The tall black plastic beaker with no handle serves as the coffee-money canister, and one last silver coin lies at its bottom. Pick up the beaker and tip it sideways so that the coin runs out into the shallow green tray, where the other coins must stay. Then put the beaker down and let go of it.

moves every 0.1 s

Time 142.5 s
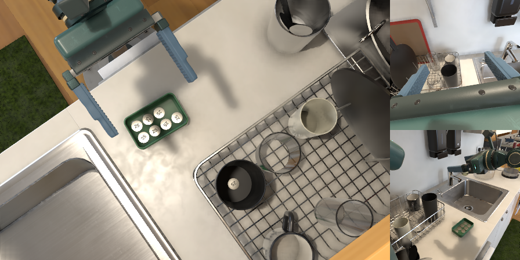C584 R485636269555529421421488440110

hold
R501503499500498500500
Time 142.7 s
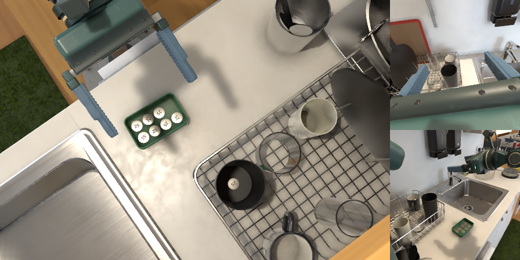C584 R485636269555529422421488440110

R503507497501496501500
R504515493502492502500
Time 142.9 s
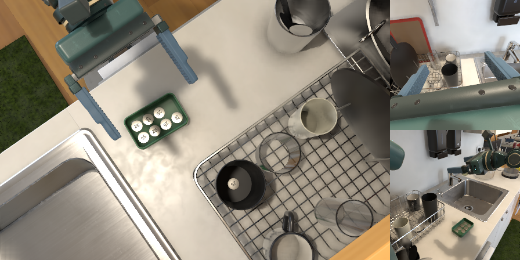C584 R485638268557530424423488437110

R507522490504488502500
R508531486505485503500
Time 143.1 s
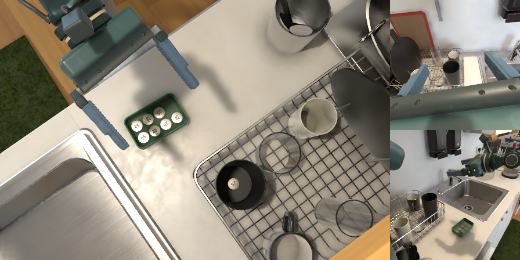C584 R487643266563533430429489431110

R509536484505483503500
R509541482504482503500
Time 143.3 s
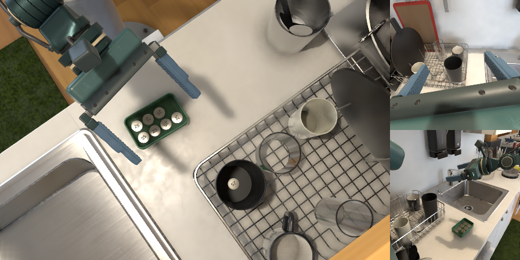C584 R488650263570537439438489422110

R510544480505481503500
R511546479505481503500
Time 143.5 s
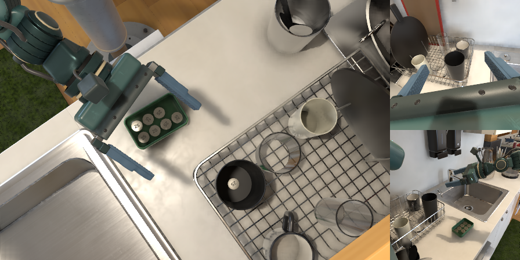C584 R491659259576540449448491415110

R512547478505481503500
R514548479505482503500
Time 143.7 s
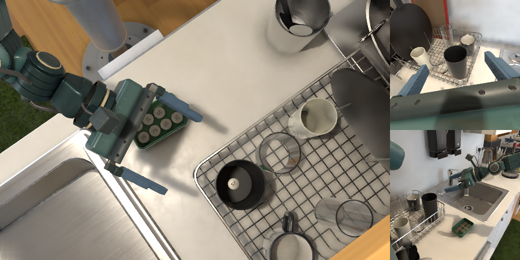C584 R493668254581543461460493409110

R515547480505482503500
R517545482505482503500
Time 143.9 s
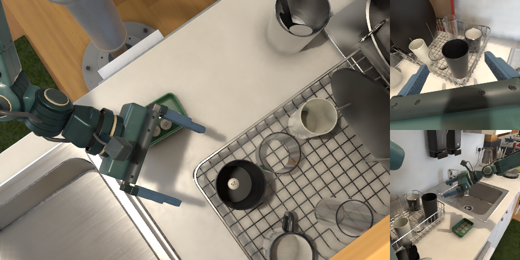C584 R496677251584546473471495404110

R518543484505483503500
R518536487504485503500
